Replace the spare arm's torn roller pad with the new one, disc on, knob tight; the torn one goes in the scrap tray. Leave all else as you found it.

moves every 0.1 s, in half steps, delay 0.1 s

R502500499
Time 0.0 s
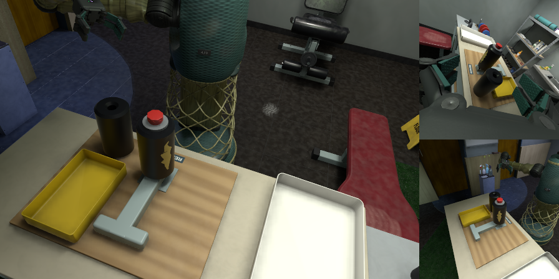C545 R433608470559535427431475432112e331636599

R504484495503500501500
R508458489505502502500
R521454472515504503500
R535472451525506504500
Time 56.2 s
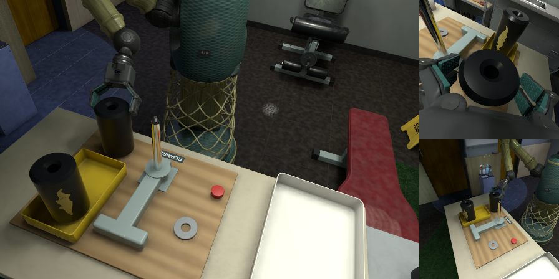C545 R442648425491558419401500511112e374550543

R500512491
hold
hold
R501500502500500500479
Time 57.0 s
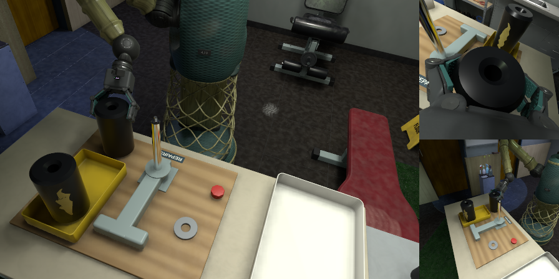C545 R442652423491558419401500511102e373553539

hold
R500474500
R502444499
R510416501500502500500
R520402503500504500500e544436542
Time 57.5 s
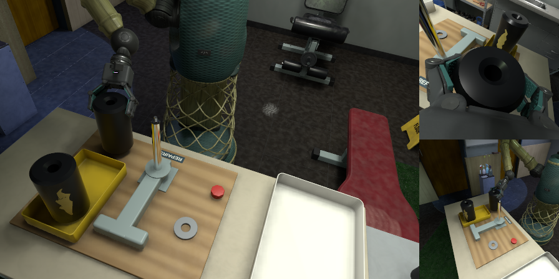C545 R442645423491558419401500511102e374550542

R530396500500506500500e556430540
R538400498500506500500
R541402496498508501500
R541404496498508501500e538466516
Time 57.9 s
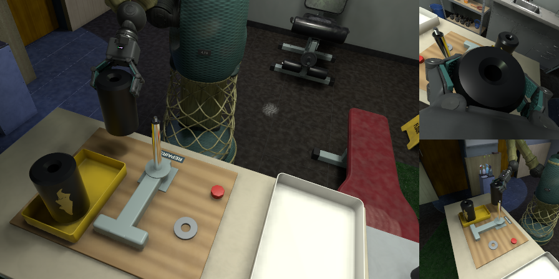C545 R448624422488559420401500515102e385536550

R545402491500508500500e503500496
R544406485500508500500e497510481
R543412474500508500500e525492479
R550414466497508499500e553472480
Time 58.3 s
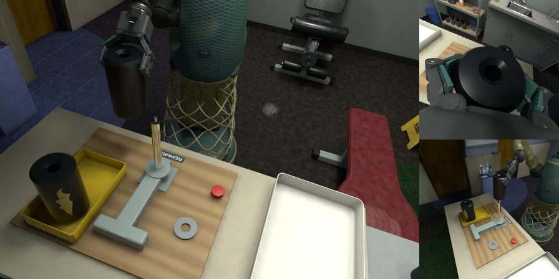C545 R457604420483559421402500522102e389533550

R555418458497508499500
R552426449498508501500
R549436439500508500500
R549442432498508501500
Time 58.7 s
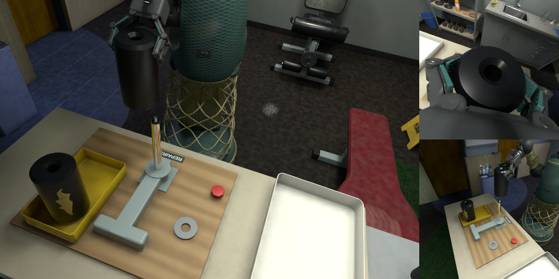C545 R468587410478559422404500528102e402527545

R552454433498508501500
R546474438498506501500
R530506459497504499500
R511528483
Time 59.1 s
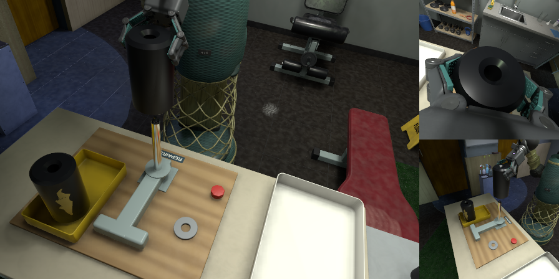C545 R478580396473559424406500533102e418525533

R502526499
R499512503500500500500
R501504502
hold
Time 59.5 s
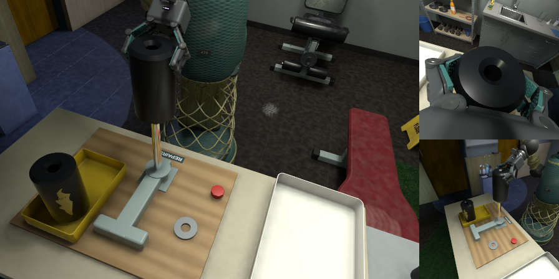C545 R479585394473558423406500534102e420526530

hold
hold
hold
R499508503
R496520505
